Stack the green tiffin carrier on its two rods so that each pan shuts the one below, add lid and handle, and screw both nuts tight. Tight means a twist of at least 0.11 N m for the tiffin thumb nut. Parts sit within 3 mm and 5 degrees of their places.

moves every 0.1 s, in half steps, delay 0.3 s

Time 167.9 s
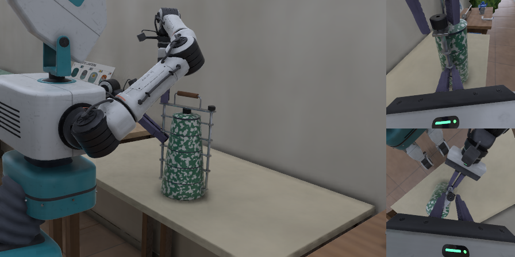C514 R484570608500600500500500600033e500525538 L486603608577557472465500406008e387622640

hold
hold
R500500500500508500500
R500500500500546500500
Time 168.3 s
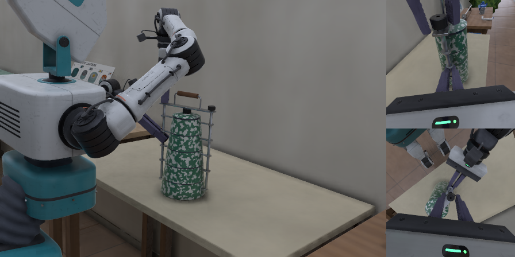C514 R484570609500600500499500600028e500525538 L486603608577557472465500406008e387622640

R500500500498584501500e488482496
R500500500500600500500
R500500500500604500500
R500500500500604500500
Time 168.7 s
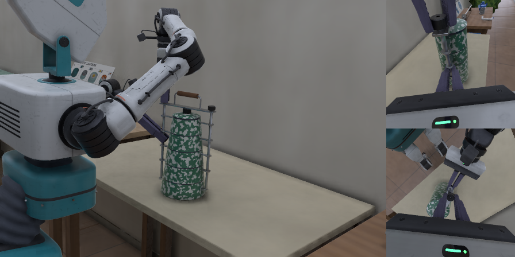C514 R484570609500600500514500599022e499525538 L486603608577557472465500406008e387622640

R500500500500604500500
R501500502500604500500e483480494
R501500502500604500500
R501500502499604498500
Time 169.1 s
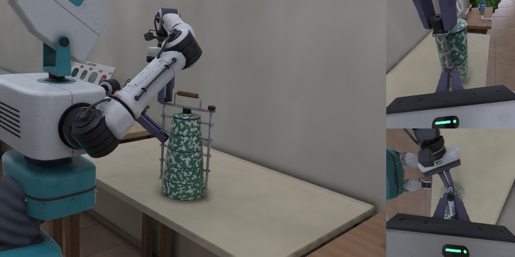C514 R484570608500600500580500560022e497521537 L487603608577557472465500406008e387622640

R501500502499604498500
R503500501500604500500
R503500501502606499500e477478493
R503500501499606498500
